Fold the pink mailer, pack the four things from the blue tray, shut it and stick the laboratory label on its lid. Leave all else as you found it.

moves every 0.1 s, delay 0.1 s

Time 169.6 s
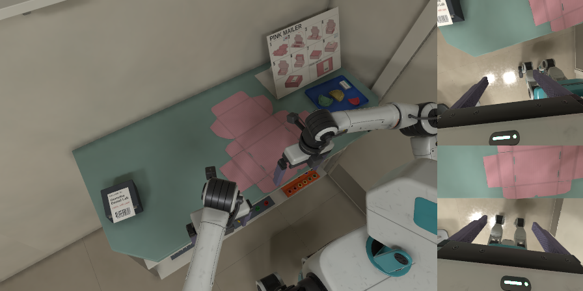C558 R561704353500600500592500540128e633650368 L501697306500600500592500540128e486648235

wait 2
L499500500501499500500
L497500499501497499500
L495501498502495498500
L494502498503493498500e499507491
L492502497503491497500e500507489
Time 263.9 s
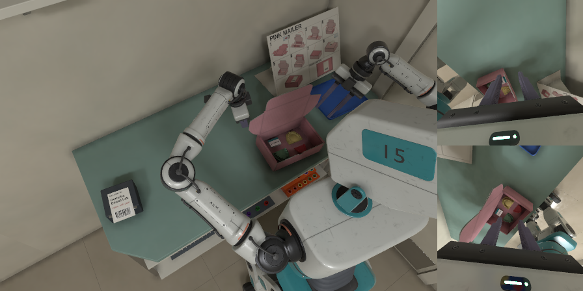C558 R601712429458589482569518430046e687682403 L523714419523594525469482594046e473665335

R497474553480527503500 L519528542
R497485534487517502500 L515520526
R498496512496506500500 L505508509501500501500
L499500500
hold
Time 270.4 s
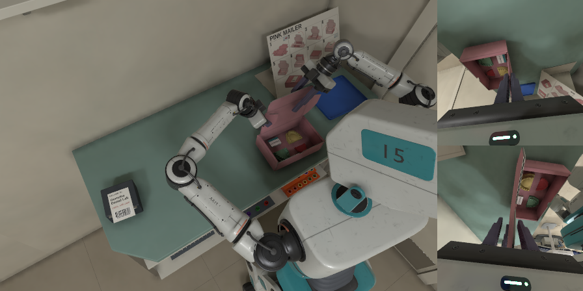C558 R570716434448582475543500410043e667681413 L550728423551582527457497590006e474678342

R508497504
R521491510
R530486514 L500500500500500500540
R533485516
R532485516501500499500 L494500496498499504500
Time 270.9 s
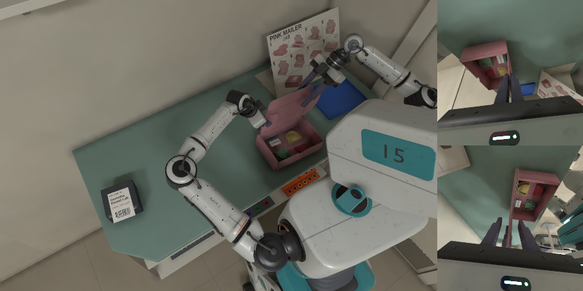C558 R580711438448582476543500410046e671681412 L549728423551582527457497590006e474678342

R532486515502500498500 L486498488493498510500
R531487516503500497500 L478489483492498510500
R529489520505500496500 L472476483496499505500
R521496525506500496500 L474463489
R511504531506500495500e487492504 L485454497500500498500
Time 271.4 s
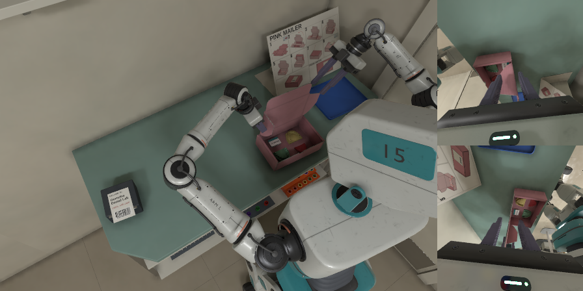C558 R597704449451585481543504410046e674678410 L539721416541589521455499589046e473672339

R501515532505500495500e481493506 L503457506501500496500
R492523526506500496500e484500507 L520471514502500495500
R485528515506500496500 L532491518503500494500
R482531504506500496500 L539511520504500494500
R480533497506500496500 L541523520503500495500
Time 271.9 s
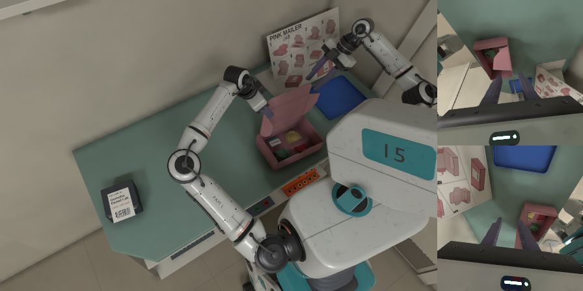C558 R594715461458590489544510411046e667677413 L547706421548584524455500589046e477667341

R479532494506500496500 L542525520
R484524494505500497500 L532520516
R493511497 L515510507
hold
hold
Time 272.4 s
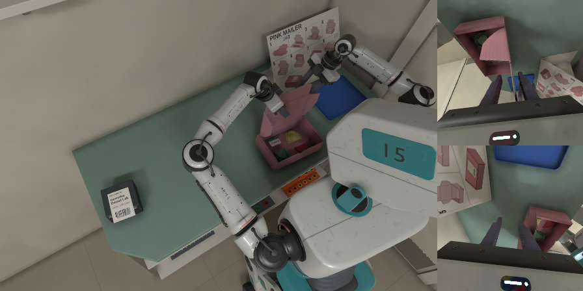C558 R586727459463593497544514412046e667681413 L562716429551582525455500590046e485671351

L499500500500500500460
L500500500500500500460
L500500500500500500460e500497498
L500500500500500500469
hold
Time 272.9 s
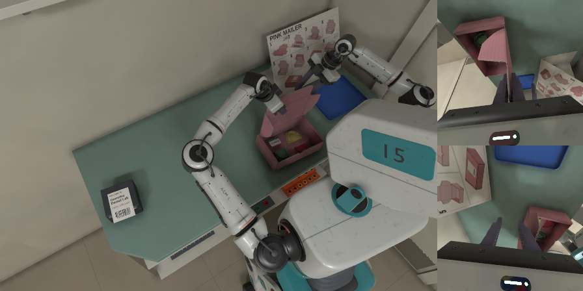C558 R586727459463593497544514412046e667681413 L562716429551582526455500589003e485671351

hold
hold
hold
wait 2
R515500493500501500500
R528501485
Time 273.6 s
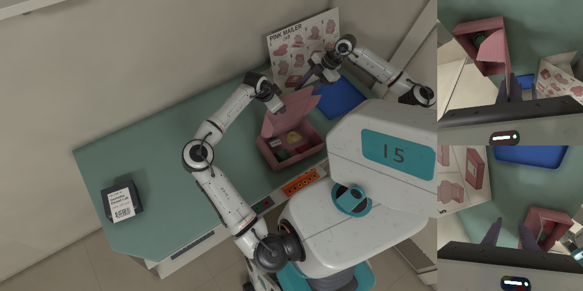C558 R586727459463593497544514412046e667681413 L562716429551582526455500589003e485671351

R527500477
R516500471499500501500
R504500468496499505500
R495500469494498510500e521506488
R484500474493497513500
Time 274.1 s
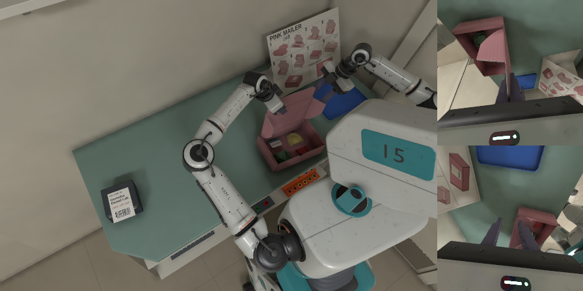C558 R596727446460591496543515411045e682684406 L563716428552582523459501591003e485671351

R476501481492497512500
R474503492489498507500
R478505500487499501460
R486503502492500500460
R495502501498500500460
